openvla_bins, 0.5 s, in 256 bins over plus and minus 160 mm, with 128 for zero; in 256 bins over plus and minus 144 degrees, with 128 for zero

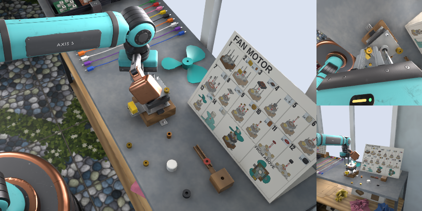R -58 -75 1030, 0 58 81, 100 2 -2, 25. Camera 926, 0 -58 -81

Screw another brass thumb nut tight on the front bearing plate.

130 106 68 128 123 121 58
